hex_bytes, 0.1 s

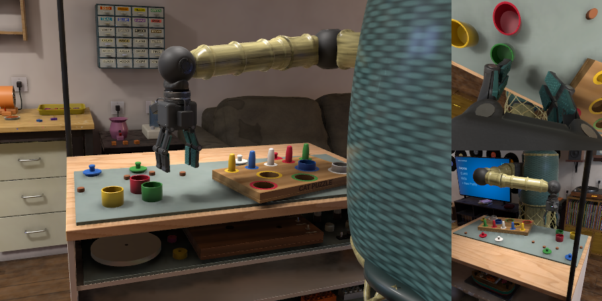R -110 282 1022, 1 100 -1, 82 0 57, 66. Camera 380, 1 24 97, 100 -2 0

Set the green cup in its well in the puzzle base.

83C726827800800800689
